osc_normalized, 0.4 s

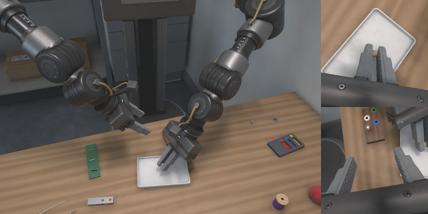R 560 -90 117, -9 64 -76, 99 13 -1, 62. L 660 -45 36, 23 -57 -79, -93 -38 0, 9. Camera 1049 -128 650, -71 13 -69, 17 98 1

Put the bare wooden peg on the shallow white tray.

[0.000, 0.000, 0.000, 0.000, 0.000, 0.000, -0.12, 0.002, 0.001, -0.014, 0.000, 0.000, 0.000, 0.46]
